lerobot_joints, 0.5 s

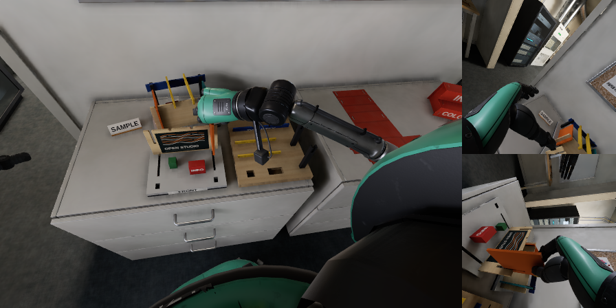R joints 9 55 -19 131 38 -47 -35, 480 -174 936, 68 -17 -72, 33 94 9, 1, tips 16 39 125, 25 54 126, 7 56 125, -10 42 56, -22 42 51. L joints -14 17 12 143 25 -52 83, 460 220 1026, 65 -70 -31, -71 -70 10, 96, tips 15 12 123, 21 -106 124, 4 -106 125, -13 -107 122, -28 -104 102. Torso joints 274. Base. Head -26 50. Camera 108 -34 1318, 51 -29 -81, -44 -90 4
{"right_j1.pos": 9.2, "right_j2.pos": 54.6, "right_j3.pos": -19.2, "right_j4.pos": 131.4, "right_j5.pos": 37.6, "right_j6.pos": -46.6, "right_j7.pos": -35.0, "right_grip.pos": 1, "right_thumb_x.pos": 15.6, "right_thumb_y.pos": 38.6, "right_thumb_z.pos": 125.1, "right_index_x.pos": 24.8, "right_index_y.pos": 53.7, "right_index_z.pos": 125.7, "right_middle_x.pos": 6.6, "right_middle_y.pos": 55.7, "right_middle_z.pos": 125.1, "right_ring_x.pos": -10.0, "right_ring_y.pos": 42.4, "right_ring_z.pos": 56.1, "right_little_x.pos": -21.8, "right_little_y.pos": 41.6, "right_little_z.pos": 50.9, "left_j1.pos": -14.3, "left_j2.pos": 16.6, "left_j3.pos": 12.2, "left_j4.pos": 143.3, "left_j5.pos": 24.5, "left_j6.pos": -52.2, "left_j7.pos": 82.6, "left_grip.pos": 100, "left_thumb_x.pos": 15.0, "left_thumb_y.pos": 12.0, "left_thumb_z.pos": 123.1, "left_index_x.pos": 21.1, "left_index_y.pos": -105.7, "left_index_z.pos": 124.2, "left_middle_x.pos": 4.0, "left_middle_y.pos": -106.2, "left_middle_z.pos": 125.3, "left_ring_x.pos": -12.6, "left_ring_y.pos": -106.9, "left_ring_z.pos": 121.5, "left_little_x.pos": -28.1, "left_little_y.pos": -104.4, "left_little_z.pos": 102.2, "t1.pos": 273.9, "forward.pos": 0.0, "left.pos": 0.0, "turn_left.pos": 0.0, "pan.pos": -26.2, "tilt.pos": 49.7}

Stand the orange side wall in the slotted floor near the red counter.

{"right_j1.pos": 7.3, "right_j2.pos": 53.9, "right_j3.pos": -20.2, "right_j4.pos": 130.0, "right_j5.pos": 35.5, "right_j6.pos": -44.0, "right_j7.pos": -35.5, "right_grip.pos": 0, "right_thumb_x.pos": 18.3, "right_thumb_y.pos": 54.7, "right_thumb_z.pos": 119.7, "right_index_x.pos": 21.9, "right_index_y.pos": 45.2, "right_index_z.pos": 122.6, "right_middle_x.pos": 6.0, "right_middle_y.pos": 49.6, "right_middle_z.pos": 122.1, "right_ring_x.pos": -10.5, "right_ring_y.pos": 42.0, "right_ring_z.pos": 56.7, "right_little_x.pos": -21.3, "right_little_y.pos": 41.2, "right_little_z.pos": 51.1, "left_j1.pos": -14.4, "left_j2.pos": 16.6, "left_j3.pos": 12.2, "left_j4.pos": 143.3, "left_j5.pos": 24.6, "left_j6.pos": -52.2, "left_j7.pos": 82.6, "left_grip.pos": 100, "left_thumb_x.pos": 15.0, "left_thumb_y.pos": 12.0, "left_thumb_z.pos": 123.1, "left_index_x.pos": 21.1, "left_index_y.pos": -105.6, "left_index_z.pos": 124.2, "left_middle_x.pos": 4.0, "left_middle_y.pos": -106.2, "left_middle_z.pos": 125.3, "left_ring_x.pos": -12.6, "left_ring_y.pos": -106.9, "left_ring_z.pos": 121.5, "left_little_x.pos": -28.1, "left_little_y.pos": -104.4, "left_little_z.pos": 102.2, "t1.pos": 274.0, "forward.pos": 0.0, "left.pos": -0.1, "turn_left.pos": 0.0, "pan.pos": -26.2, "tilt.pos": 49.7}
